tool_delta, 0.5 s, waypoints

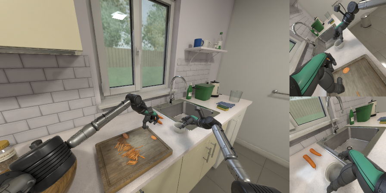R 278 424 627, -69 64 35, 46 1 89, 96, tips 15 -12 123, 21 106 124, 4 106 125, -13 107 122, -28 104 102. L 37 360 496, 0 100 0, -77 0 -63, 26, tips 16 -18 107, 16 -76 107, 6 -43 74, -10 -40 66, -21 -39 60. Camera 493, 0 32 95, 100 0 0

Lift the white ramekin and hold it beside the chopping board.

R487499534499500500500r500500500 L500500500500500500501t500500500i500500500m500500500r500500500l500500501
